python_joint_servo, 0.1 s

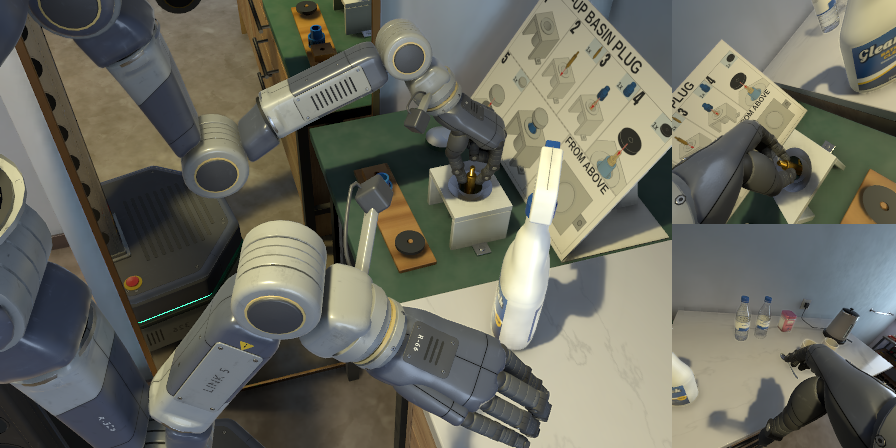R joints 2 21 1 128 -5 -99 30, 473 -214 270, 29 23 -93, 86 -49 14, 96, tips 15 -12 123, 21 106 124, 4 106 125, -13 107 122, -28 104 102. L joints 5 25 6 85 11 -76 -22, 569 233 97, -1 0 -100, -98 20 1, 3, tips 16 -33 124, 16 -58 125, 7 -44 66, -10 -40 58, -21 -41 53. Torso joints 703. Base. Camera 350 -560 866, 1 68 -73, 100 -5 -4
right.servo_j([0.031, 0.365, 0.011, 2.227, -0.080, -1.736, 0.517])
right.gripper.move(0.096)
right.move_thumb(0.015, -0.012, 0.123)
right.move_index(0.021, 0.106, 0.124)
right.move_middle(0.004, 0.106, 0.125)
right.move_ring(-0.013, 0.107, 0.122)
right.move_little(-0.028, 0.104, 0.102)
left.servo_j([0.080, 0.443, 0.104, 1.482, 0.189, -1.325, -0.382])
left.gripper.move(0.003)
left.move_thumb(0.016, -0.033, 0.124)
left.move_index(0.016, -0.058, 0.125)
left.move_middle(0.007, -0.044, 0.066)
left.move_ring(-0.010, -0.040, 0.058)
left.move_little(-0.021, -0.041, 0.053)
torso.move(0.703)
base.move(0.000, 0.000, 0.000)

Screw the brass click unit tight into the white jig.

right.servo_j([0.030, 0.364, 0.011, 2.224, -0.081, -1.734, 0.517])
left.servo_j([0.178, 0.557, 0.114, 1.314, 0.456, -1.471, -0.907])
left.gripper.move(0.000)
left.move_thumb(0.016, -0.050, 0.118)
left.move_index(0.018, -0.046, 0.121)
left.move_middle(0.007, -0.044, 0.063)
left.move_ring(-0.010, -0.041, 0.056)
left.move_little(-0.021, -0.042, 0.051)
